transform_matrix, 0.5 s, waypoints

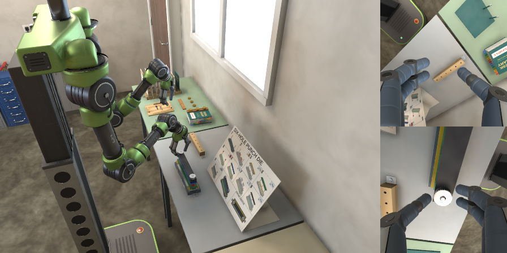R 442 51 930, -1 -1 -100, -95 -30 1, 39, tips 0 -28 146, 12 27 147, -12 27 147. L 445 278 1122, -1 0 -100, 72 70 0, 44, tips 0 31 145, 12 -30 147, -12 -30 146. Base. Camera 131 -1116 1935, 25 78 -57, 95 -32 -2
right matrix: 0.300 -0.954 -0.009 0.442 -0.954 -0.300 -0.006 0.051 0.003 0.010 -1.000 0.930; gripper: 0.039; thumb: 0.000 -0.028 0.146; index: 0.012 0.027 0.147; middle: -0.012 0.027 0.147
left matrix: -0.697 0.717 -0.006 0.445 0.717 0.697 0.001 0.278 0.004 -0.004 -1.000 1.122; gripper: 0.044; thumb: 0.000 0.031 0.145; index: 0.012 -0.030 0.147; middle: -0.012 -0.030 0.146
base: 0.000 0.000 0.000

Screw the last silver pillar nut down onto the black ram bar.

right matrix: 0.453 -0.892 0.007 0.444 -0.892 -0.453 -0.001 0.051 0.004 -0.006 -1.000 0.930; middle: -0.012 0.028 0.146
left matrix: -0.697 0.717 -0.005 0.445 0.717 0.697 0.001 0.278 0.004 -0.003 -1.000 1.122; thumb: 0.000 0.032 0.145; middle: -0.012 -0.029 0.146
